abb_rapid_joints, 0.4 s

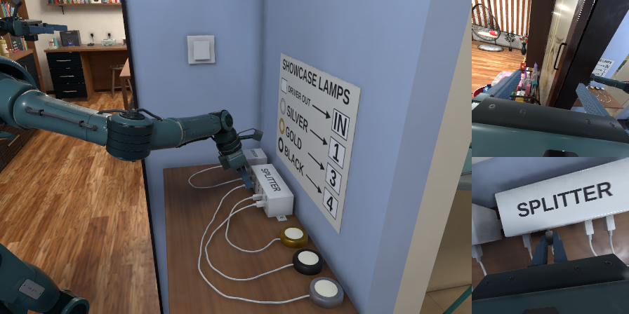R joints 32 78 -41 77 -117 66 54, 441 -643 900, 22 -32 -92, -80 -60 2, 12. L joints 59 44 -23 101 -76 55 -22, 539 146 1296, 46 -88 -7, -89 -46 1, 110. Torso joints 429. Base. Camera -399 -995 1400, 82 38 -42, 42 -91 0
T_ROB_R: MoveAbsJ [32.3,78.1,-41.3,76.9,-117.4,65.8,53.8], vmax, fine, tool0;
T_ROB_R: g_MoveTo 11.8;
T_ROB_L: MoveAbsJ [58.9,43.8,-22.7,101.0,-76.3,54.9,-22.3], vmax, fine, tool0;
T_ROB_L: g_MoveTo 110.0;
Set_torso [429.3];
Set_base [0.0,0.0,0.0];

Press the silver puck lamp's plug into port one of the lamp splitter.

T_ROB_R: MoveAbsJ [33.6,76.5,-41.2,74.3,-118.5,65.9,52.2], vmax, fine, tool0;
T_ROB_R: g_MoveTo 0.5;
T_ROB_L: MoveAbsJ [59.1,43.6,-22.9,100.8,-76.5,55.0,-22.3], vmax, fine, tool0;
Set_base [0.0,-0.2,0.0];
